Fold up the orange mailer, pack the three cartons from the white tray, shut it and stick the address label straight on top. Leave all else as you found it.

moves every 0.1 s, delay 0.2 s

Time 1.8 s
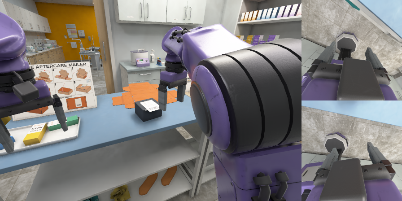C526 R522566362500600500574500567094e526520279 L434563312500600500574500567094e444533232 E458526

hold
E510505
E535519
E569538
E601555
E620566
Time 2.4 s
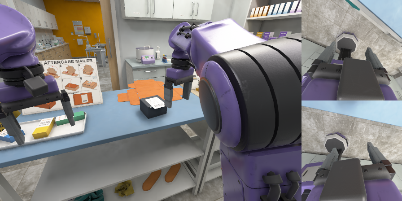C528 R532565361500600500578500562094e529519277 L440562316500600500578500562094e444532237 E462528

E622567
E605557
E572539
hold
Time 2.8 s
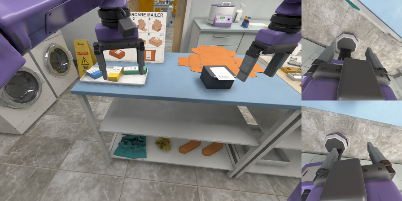C543 R590559333500600500598500519094e550513260 L489556335500600500598500519094e455526263 E489543

hold
hold
hold
hold
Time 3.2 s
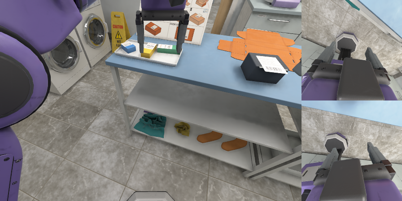C549 R608557315500600500600500500094e555511251 L509553337500600500600500500094e463524271 E500549

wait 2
R500498500 L500498500
R500495500e500495500 L500495500e500495500
R500489500e500489500 L500490500e500489500
R500483500e500482500 L500483500e500482500
R500478500e500477500 L500477500e500477500
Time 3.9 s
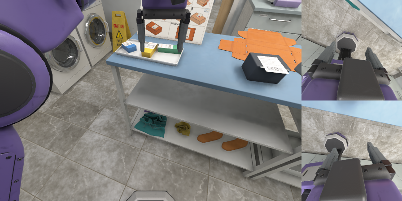C549 R609556315500600500600500500094e555511251 L509553337500600500600500500094e463524271 E500549

R500472500e500474500 L500472500e500474500
R500467500e501472500 L500467500e501473501
R500465500e501471499 L500466500e501473502
R500468500e501471499 L500468500e501472501
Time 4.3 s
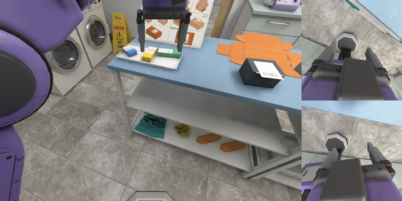C549 R609556315500600500600500500094e555512251 L509553337500600500600500500094e463525272 E500549

R499469500e501471499 L500469500e501472501
R499471500e500471500 L500470500e500472500
R500472500e499472500 L500472500e500471500
R500472499e499472500 L500472500e499471500
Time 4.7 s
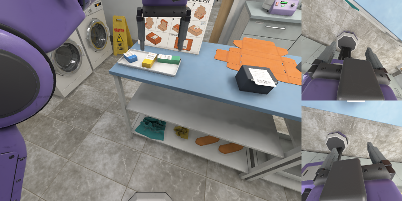C549 R609555315500600500600500500094e555512251 L509551337500600500600500500094e463525272 E500549

R500471499e500472500 L499471500e500471500
R500472500e500472500 L499471500e500471500
R500471500e500472500 L500471500e500472500
R500473500e500472500 L500473500e500471500
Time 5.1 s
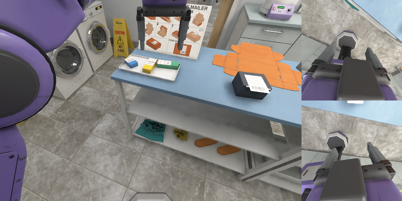C549 R609555314500600500600500500094e555511250 L509551337500600500600500500094e463524272 E500549

R500472500e500472500 L500472500e500472500
R500471500e500472500 L500472500e500472500
R499472500e500472500 L500472500e500472500
R499472500e500472500 L500472500e500472500
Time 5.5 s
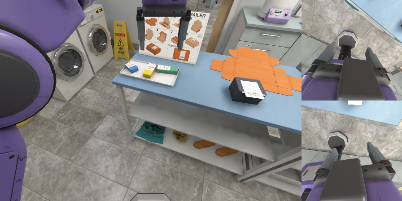C549 R609555315500600500600500500094e555511250 L509551337500600500600500500094e463524272 E500549

R500473500e500472500 L500473500e500471499
R500472500e500472500 L500472500e500471500
R500471500e500472500 L500471499e500471500
R500472499e500472500 L500471499e500472500
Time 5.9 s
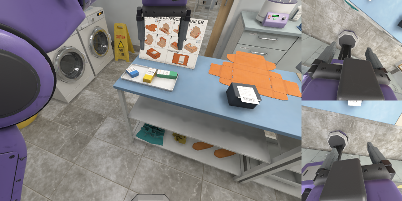C549 R609555315500600500600500500094e555511251 L509552337500600500600500500094e463524272 E500549

R500472500e500472500 L500472500e500472500
R500471500e500472500 L500472500e500472500
R500472500e500472500 L500473500e500472500
R500476500e499473500 L500476500e499471499
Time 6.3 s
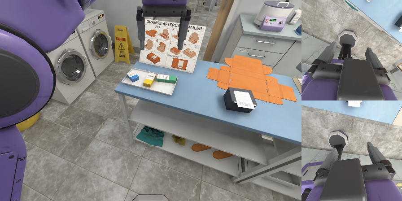C549 R609555315500600500600500500094e555512251 L509551337500600500600500500094e463525272 E500549

R500481500e498475500 L499481500e498472498
R500487500e498482500 L499487500e498479498
hold
hold
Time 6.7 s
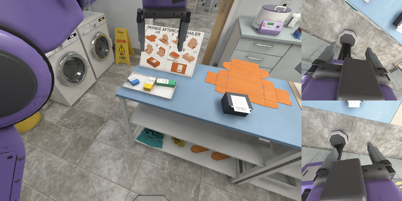C549 R609556315500600500600500500094e555512251 L509553337500600500600500500094e463525272 E500549

L500498500
R500499500
hold
hold
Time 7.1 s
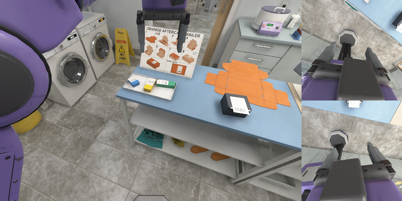C549 R609557315500600500600500500094e555511251 L509553337500600500600500500094e463523271 E500549

hold
R499501501499499500500
R497506503497497499500 L500500500
R493512507494495499500e502501508
R489519512491492498500e504503512
R485526516488488498500e507504516
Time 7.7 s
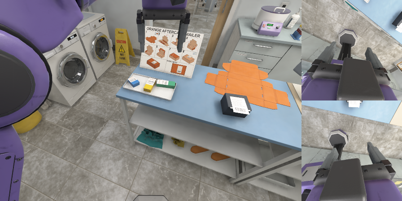C549 R608557315500600499600500501094e555511251 L509553337500600500600500500094e463524272 E500549

R481534519486484498500e507507522
R477541521483481498500e508509526
R472547523481478498500e509511530
R467553524480475498500e511514533
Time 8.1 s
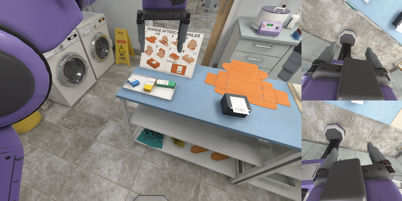C549 R604565319503599487599498513094e557512256 L509553337500600500600500500094e463524272 E500549

R463557525480471498500e512517535
R458560524481469499500e512521537
R453561523482466501500e513524538
R447562521483465503500e514527538
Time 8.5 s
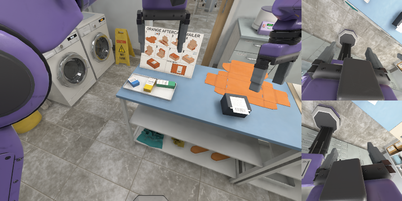C549 R594581327512594468592502539094e560517267 L509553337500600500600500500094e463523271 E500549

R442561520485464505500e515530538
R438559518488463507500e516533537
R435555517491464510500e516536535
R432550516495465513500e517538532
